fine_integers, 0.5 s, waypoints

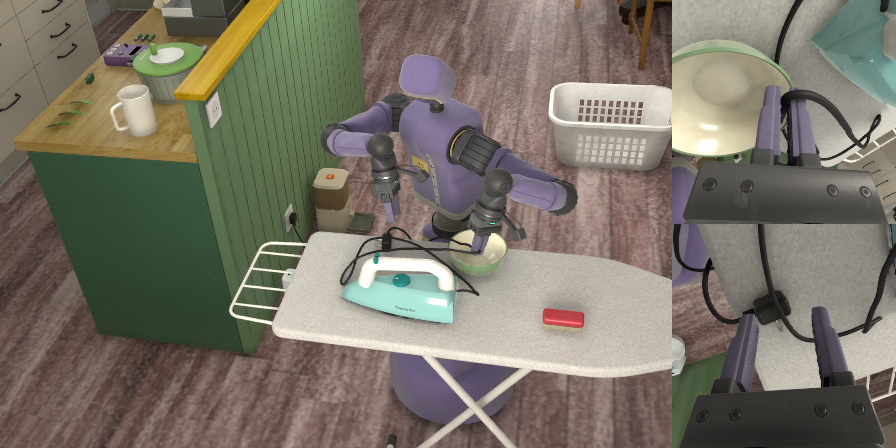R 332 123 991, 11 32 -94, 82 51 27, 39. L 282 359 985, 30 -4 -95, 93 -19 30, 5. Camera 1345 1321 2194, -45 -65 -61, -77 63 -9
33211,12293,99093,-14318,-26798,-5239,3912,28177,35900,98481,22392,18382,3033,518

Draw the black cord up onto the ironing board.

31860,13867,94326,-14844,-27612,-4984,3012,28165,35941,98476,22389,18388,3040,444
